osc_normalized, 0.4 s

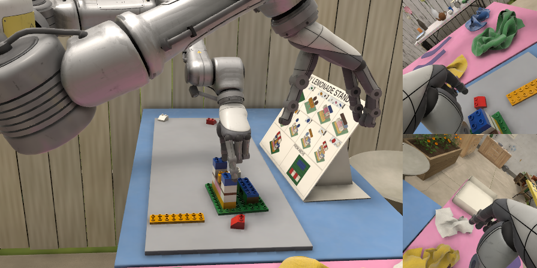R 689 -400 351, 0 0 -100, 100 0 0, 104, tips 9 -10 133, 25 112 135, 7 113 135, -11 113 131. L 596 -88 128, 0 -1 -100, -11 99 -1, 70, tips 9 8 133, 16 -108 135, 6 -47 81, -11 -43 71. Base. Camera 447 -998 538, 9 94 -34, 100 -8 2

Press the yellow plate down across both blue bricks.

[0.000, 0.000, 0.000, 0.000, 0.000, 0.000, -1.00, 0.000, 0.000, 0.000, 0.000, 0.000, 0.000, 0.000, 0.000, 0.000, 0.000, 0.000, 0.000, -0.373, -0.139, -0.146, -0.039, -0.004, -0.066, 0.09, 0.016, -0.081, 0.000, 0.000, 0.087, -0.024, 0.000, 0.000, 0.000, 0.000, 0.000, 0.000, 0.000, 0.000, 0.000]
